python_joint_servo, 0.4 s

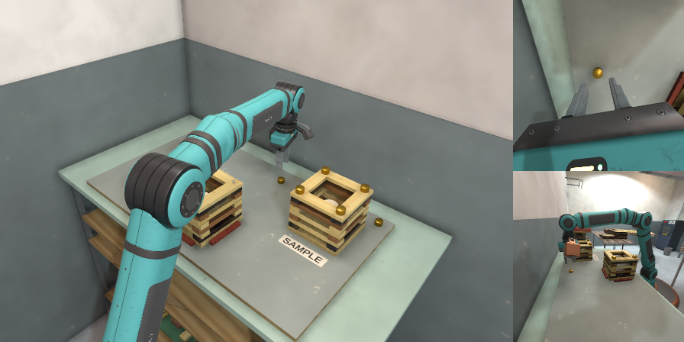R joints -19 23 74 0 83 -91, 847 267 94, -1 0 -100, -94 -34 1, 38. Base. Camera 43 -439 789, 58 59 -57, 73 -69 2
arm.servo_j([-0.326, 0.408, 1.291, 0.004, 1.444, -1.596])
arm.gripper.move(0.038)
base.move(0.000, 0.000, 0.000)

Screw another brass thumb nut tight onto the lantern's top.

arm.servo_j([-0.326, 0.411, 1.312, 0.003, 1.416, -1.600])
